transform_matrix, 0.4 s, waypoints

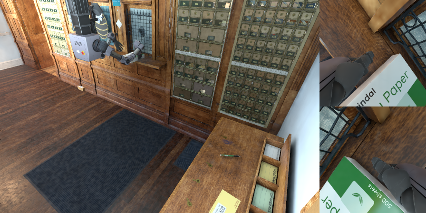R 694 -90 113, 24 88 -40, 42 -47 -78, 26, tips 56 104 74, 30 140 101, 5 150 106, -19 136 106, -44 121 87. L 658 113 166, 27 -87 -40, -41 -48 77, 28, tips 55 -104 75, 30 -140 101, 5 -153 103, -20 -140 103, -44 -121 86. Base. Camera -1159 -1766 849, 69 47 -55, 57 -82 1
right matrix: 0.876 0.417 0.242 0.694 -0.020 -0.469 0.883 -0.090 0.482 -0.778 -0.403 0.113; gripper: 0.026; thumb: 0.056 0.104 0.074; index: 0.030 0.140 0.101; middle: 0.005 0.150 0.106; ring: -0.019 0.136 0.106; little: -0.044 0.121 0.087
left matrix: 0.870 -0.414 0.269 0.658 0.042 -0.482 -0.875 0.113 0.492 0.772 -0.402 0.166; gripper: 0.028; thumb: 0.055 -0.104 0.075; index: 0.030 -0.140 0.101; middle: 0.005 -0.153 0.103; ring: -0.020 -0.140 0.103; little: -0.044 -0.121 0.086
base: 0.000 0.000 0.000

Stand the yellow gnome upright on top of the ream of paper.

right matrix: 0.876 0.419 0.240 0.673 -0.020 -0.466 0.884 -0.102 0.483 -0.779 -0.400 0.146; thumb: 0.056 0.105 0.074; index: 0.030 0.143 0.097; middle: 0.005 0.153 0.102; ring: -0.020 0.145 0.098; little: -0.044 0.122 0.086
left matrix: 0.800 -0.529 0.285 0.640 -0.047 -0.527 -0.848 0.200 0.599 0.665 -0.446 0.206; index: 0.030 -0.143 0.097; middle: 0.005 -0.154 0.102; ring: -0.020 -0.146 0.096; little: -0.044 -0.122 0.086
